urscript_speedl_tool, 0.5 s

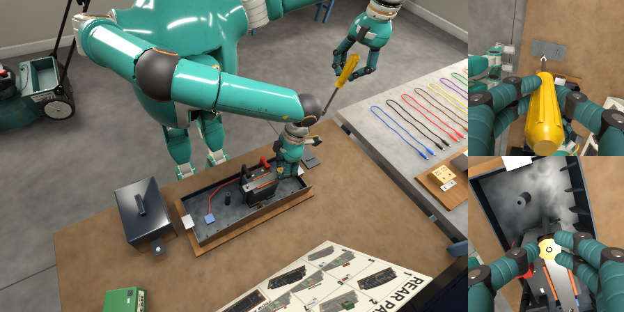R 176 590 354, 1 100 -3, 24 -3 -97, 13, tips 0 -15 144, 12 16 146, -12 16 146. L 327 378 531, 0 100 0, 61 0 -79, 13, tips 0 16 145, 12 -12 145, -12 -16 146. Base. Camera 742, 5 83 55, 100 -6 0

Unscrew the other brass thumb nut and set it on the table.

speedl(in_tool([-0.005, 0.002, 0.001, 0.00, 0.06, -2.25]), a=5) # right
rq_move(255) # right
set_thumb([0.000, -0.004, 0.003]) # right
set_index([0.000, 0.004, 0.003]) # right
set_middle([0.000, 0.004, 0.002]) # right
speedl(in_tool([0.000, 0.000, 0.000, 0.00, 0.00, 0.00]), a=5) # left
rq_move(255) # left
set_thumb([0.000, 0.000, 0.000]) # left
set_index([0.000, 0.000, 0.000]) # left
set_middle([0.000, 0.000, 0.000]) # left
set_base([0.000, 0.000, 0.000])
